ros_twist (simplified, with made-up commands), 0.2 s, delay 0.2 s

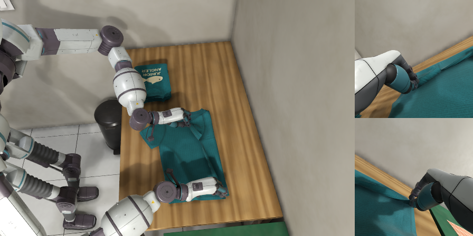R 862 -271 38, 60 0 -80, 80 -1 60, 0, tips 21 49 154, 30 66 155, 5 62 153. L 765 87 41, 56 14 -82, -79 -20 -58, 0, tips 20 -50 153, 30 -59 154, 4 -61 153. Base. Camera 684 -688 1181, 2 58 -81, 100 -9 -3

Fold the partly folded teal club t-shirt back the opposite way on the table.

right_twist: {linear: {x: -0.007, y: 0.000, z: 0.002}, angular: {x: 0.00, y: 0.44, z: 0.00}}
right_gripper: {position: 0.030}
right_thumb: {thumb_x: -0.005, thumb_y: -0.072, thumb_z: 0.005}
right_index: {index_x: 0.005, index_y: 0.041, index_z: -0.008}
right_middle: {middle_x: 0.002, middle_y: 0.044, middle_z: 0.001}
left_twist: {linear: {x: 0.001, y: 0.005, z: -0.009}, angular: {x: -0.11, y: 0.45, z: 0.00}}
left_gripper: {position: 0.029}
left_thumb: {thumb_x: -0.002, thumb_y: 0.068, thumb_z: 0.009}
left_index: {index_x: 0.000, index_y: -0.049, index_z: 0.003}
left_middle: {middle_x: 0.005, middle_y: -0.050, middle_z: 0.003}
cmd_vel: {linear: {x: 0.000, y: 0.000}, angular: {z: 0.00}}
